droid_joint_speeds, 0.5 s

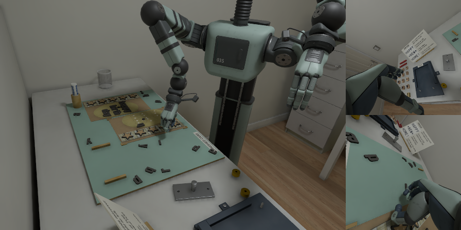R joints 118 11 33 131 38 43 5, 413 -114 36, -1 -1 -100, 99 13 -1, 16, tips 14 19 90, 14 59 91, 6 36 62, -9 34 55. L joints 153 52 53 104 70 -11 -40, 504 296 346, 0 0 -100, -100 0 0, 81, tips 13 10 103, 18 -89 104, 3 -89 105, -11 -90 102. Torso joints 745. Base. Camera 1115 298 584, -75 -43 -50, -52 85 5

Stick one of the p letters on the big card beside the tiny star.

[-0.08, 0.19, -0.07, -0.32, -1.02, -0.60, -1.89, 0.80, 0.000, 0.000, 0.000, 0.000, 0.000, 0.000, 0.000, 0.000, 0.000, 0.000, 0.000, 0.000, 0.00, 0.00, 0.00, 0.00, 0.00, 0.00, 0.00, 0.00, 0.000, 0.000, 0.000, 0.000, 0.000, 0.000, 0.000, 0.000, 0.000, 0.000, 0.000, 0.000, 0.000, 0.000, 0.000, 0.000]
